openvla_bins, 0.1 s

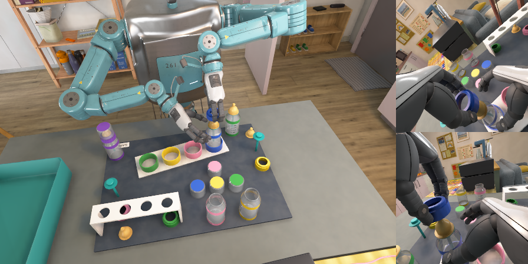R 27 -12 862, 82 35 45, 8 72 -69, 77, tips 15 1 125, 21 93 125, 4 93 125. L 53 -63 814, 5 69 72, -25 -69 68, 43, tips 16 -16 124, 20 -74 125, 4 -74 125. Base. Camera 734, -5 -69 -72

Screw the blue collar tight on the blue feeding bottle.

135 131 132 128 138 118 204 128 128 128 128 128 128 128 128 128 128 128 128 128 128 128 74 128 128 128 128 128 128 128 128 128 128 128 128
